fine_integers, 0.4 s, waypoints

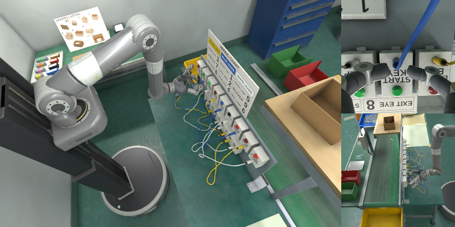R 713 42 970, 96 -14 -24, 16 98 7, 26, tips 0 -26 158, 30 117 163, 0 23 159, -30 118 163. Base. Camera 287 -576 1781, 17 53 -83, 87 -48 -13
71299,4221,97045,1948,17987,-510,2582,0,-2576,15795,3035,11730,16302,0,2336,15939,-3034,11757,16293,0,0,0

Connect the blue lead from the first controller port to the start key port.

67511,4948,97976,2194,20486,-454,3444,0,-2976,15795,3034,12430,15702,0,2752,15965,-3034,12449,15643,-4,0,1
